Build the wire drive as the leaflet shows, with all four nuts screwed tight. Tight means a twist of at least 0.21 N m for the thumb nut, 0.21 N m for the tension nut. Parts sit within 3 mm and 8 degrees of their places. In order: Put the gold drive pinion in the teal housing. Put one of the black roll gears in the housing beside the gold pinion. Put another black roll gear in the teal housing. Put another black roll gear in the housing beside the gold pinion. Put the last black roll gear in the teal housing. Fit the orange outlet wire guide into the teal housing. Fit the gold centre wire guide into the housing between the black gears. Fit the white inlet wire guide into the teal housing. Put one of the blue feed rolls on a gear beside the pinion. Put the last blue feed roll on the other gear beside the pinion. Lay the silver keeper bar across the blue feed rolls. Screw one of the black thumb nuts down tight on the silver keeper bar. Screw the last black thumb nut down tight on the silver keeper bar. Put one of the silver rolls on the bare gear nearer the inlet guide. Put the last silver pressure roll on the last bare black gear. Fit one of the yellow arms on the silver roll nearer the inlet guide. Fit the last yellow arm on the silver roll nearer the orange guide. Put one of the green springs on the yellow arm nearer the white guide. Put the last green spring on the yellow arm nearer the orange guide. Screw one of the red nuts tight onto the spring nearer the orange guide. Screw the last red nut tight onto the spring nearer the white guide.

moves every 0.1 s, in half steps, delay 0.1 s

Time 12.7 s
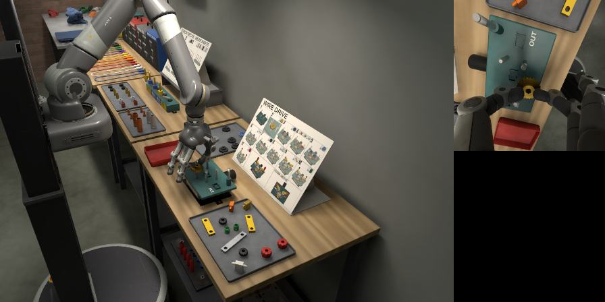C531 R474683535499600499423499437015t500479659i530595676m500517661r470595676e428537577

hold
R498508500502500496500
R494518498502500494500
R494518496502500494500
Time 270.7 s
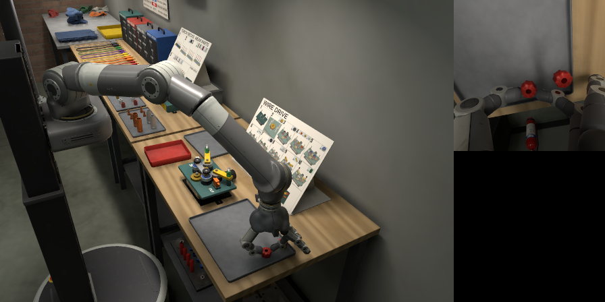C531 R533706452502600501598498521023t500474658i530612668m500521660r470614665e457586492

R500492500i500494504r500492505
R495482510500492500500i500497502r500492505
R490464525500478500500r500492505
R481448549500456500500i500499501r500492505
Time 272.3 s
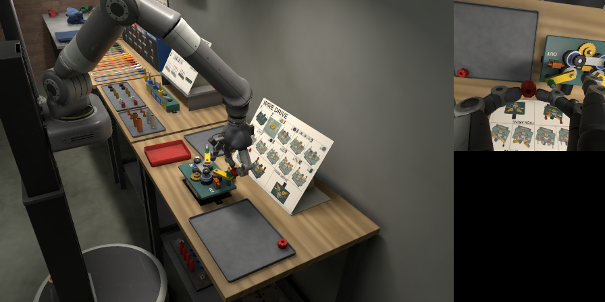C531 R508670516500600500435499576023t500474658i530604672m500521660r470595676e434535508

R476502561502444502500i500495503
R486506535502468502500
R495504516502488500500i500499500
R500502502500498500500
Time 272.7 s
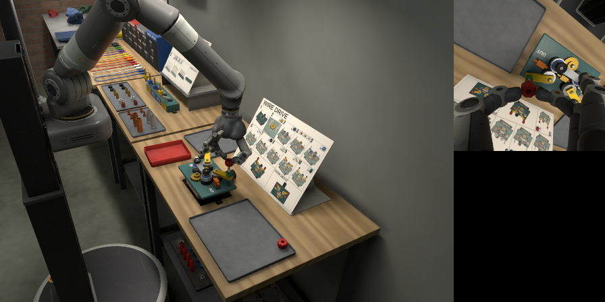C531 R504670525499600501416499554023t500474658i530600675m500521660r470595676e434534509

Ri500499500
R500500500i500497501
R500502500
R498506500i500496501
R498510500
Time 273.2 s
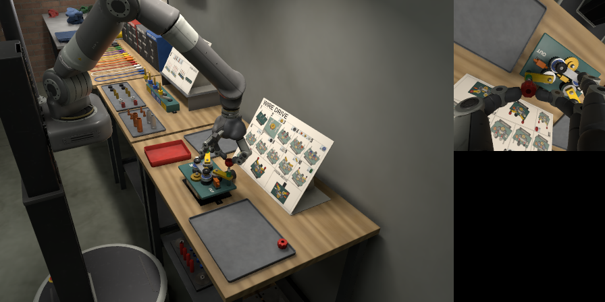C531 R504671525499600501416499555023t500474658i530597675m500521660r470595676e434535509

R500512502
R500514500
R500516500
R500512500
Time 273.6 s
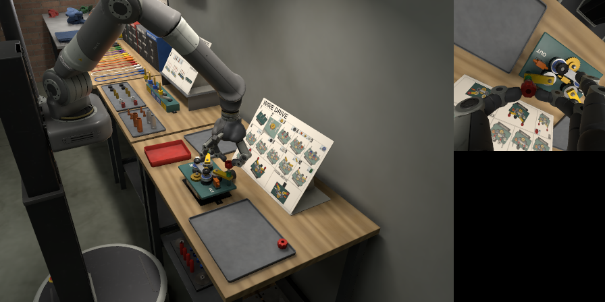C531 R504674525499600501416498555023t500474658i530595676m500521660r470595676e436536509

hold
hold
R500500500500546498500
R500500498498592498500
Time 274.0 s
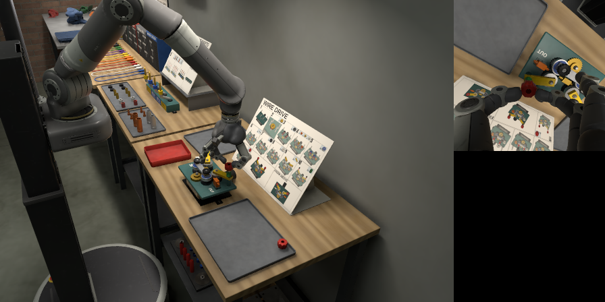C531 R504675525499600501419499559023t500475658i530595676m500521660r470595676e436536510

R500500498498608500500
R500500498498612500500
R500500498500614500500
R500500498500614500500
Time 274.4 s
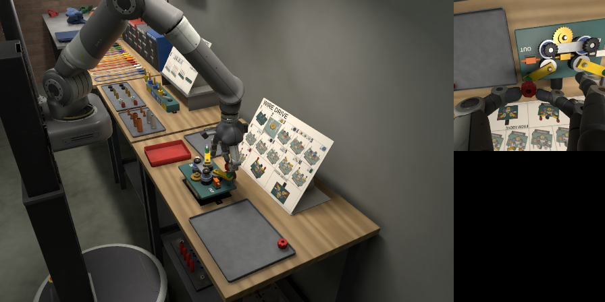C531 R504675525500600500489500599023t500475658i530595676m500521660r470595676e437534518

R498500498500614500500
R498500498498614500500
R498500500498614500500
R498500500500614500500
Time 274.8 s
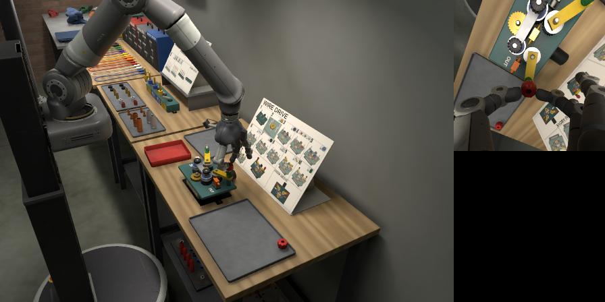C531 R504675525500600500570500572023t500475659i530595676m500521660r470595676e437533527

R496500500500614500500
R496500500500612502500
R498500500500612502500
R498500502500614500500
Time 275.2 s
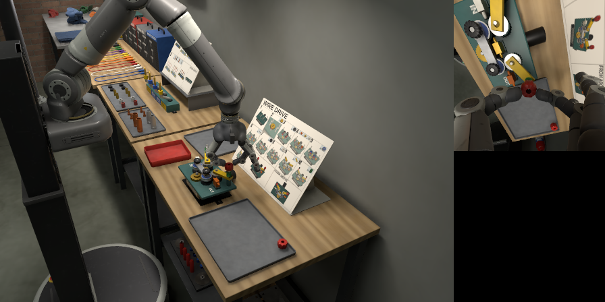C531 R504675525500600500600500492023t500475659i530595676m500521660r470595676e438533536

R498500502500614500500
R498500502500614500500
R498500502500612500500
R498500504500612500500e503510542
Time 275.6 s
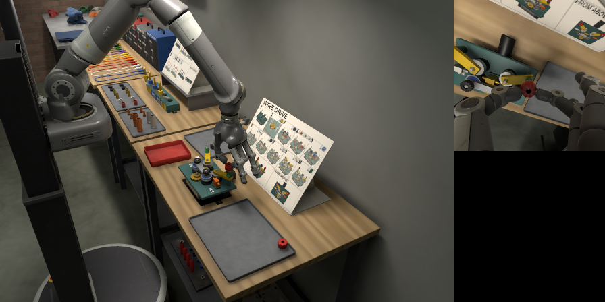C531 R504675524500600500557500418023t500475659i530595676m500521660r470595676e439535546

R500500504500614502500
R500500504500614502500
R500500504500612500500
R500500502498612500500
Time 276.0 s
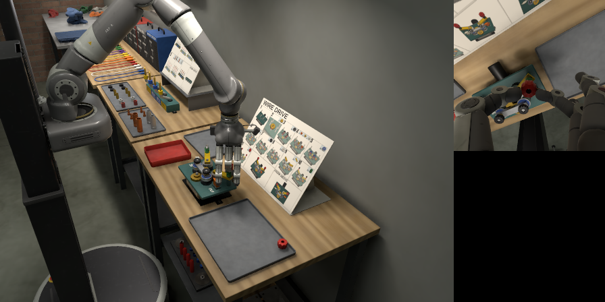C531 R504675524500600500474500404023t500475659i530595676m500521660r470595676e440538556

R502500502500614500500
R502500502500608500500
R502500502500568500500
R502500502500524500500
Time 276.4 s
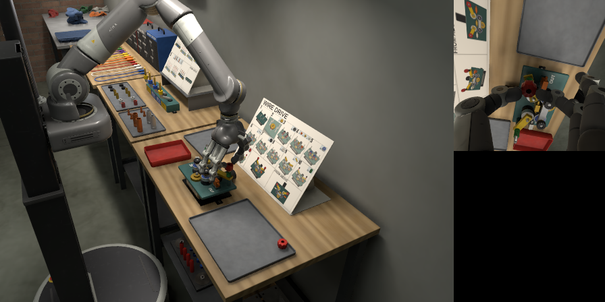C531 R504675525500600500412500453023t500475659i530595676m500521660r470595676e441543566

hold
hold
R502500500500494500500t500507496m500488494
R502500500500490500500t500503499m500495498
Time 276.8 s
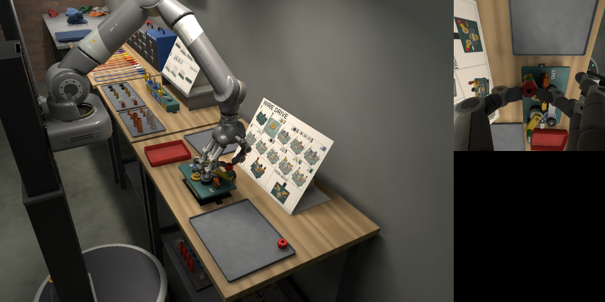C531 R504675525500600500410500457023t500475659i530595676m500521660r470595676e441543566

R502500500500484500500t500499500m500501500
R502500500500472500500t500498500m500502500
R502500500500440500500t500497500m500502500
R500502500500408500500
